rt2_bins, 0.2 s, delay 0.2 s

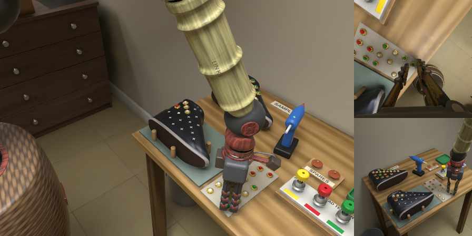R 575 -227 39, 0 0 -100, -68 -73 0, 25. Camera 226 -577 694, 38 68 -63, 88 -48 0

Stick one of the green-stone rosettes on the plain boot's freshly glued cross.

0 128 128 122 128 128 128 208
